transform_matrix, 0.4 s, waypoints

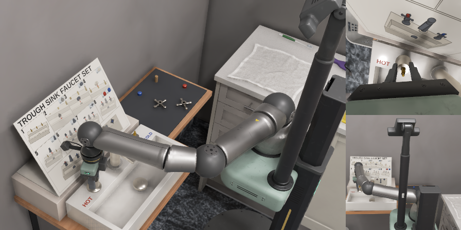R 455 496 118, -1 0 -100, 38 -93 -1, 32. Camera -207 1254 1382, 33 -64 -69, -85 -52 7
matrix: 0.927 0.375 -0.011 0.455 0.376 -0.927 0.003 0.496 -0.009 -0.007 -1.000 0.118; gripper: 0.032

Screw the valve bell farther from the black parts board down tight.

matrix: 0.927 0.376 -0.011 0.455 0.376 -0.927 0.003 0.496 -0.009 -0.007 -1.000 0.118; gripper: 0.051
